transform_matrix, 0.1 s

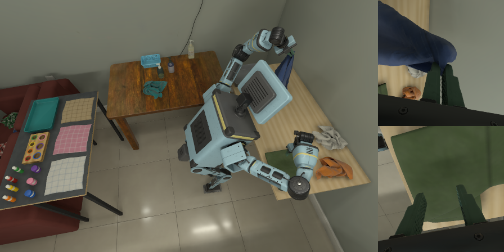R 444 -240 984, 1 0 -100, 100 -1 1, 44. L 505 244 1399, 72 2 -69, 69 -16 71, 5. Base. Camera -277 -695 2207, 6 55 -83, 98 -17 -4
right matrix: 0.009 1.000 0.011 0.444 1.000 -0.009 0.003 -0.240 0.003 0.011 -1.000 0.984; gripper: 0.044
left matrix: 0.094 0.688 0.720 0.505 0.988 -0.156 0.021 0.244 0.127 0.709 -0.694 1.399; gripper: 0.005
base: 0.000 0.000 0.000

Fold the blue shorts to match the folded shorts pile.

right matrix: 0.009 1.000 0.011 0.443 1.000 -0.009 0.003 -0.240 0.004 0.011 -1.000 0.984
left matrix: 0.093 0.686 0.722 0.505 0.988 -0.156 0.021 0.244 0.127 0.711 -0.692 1.400; gripper: 0.000
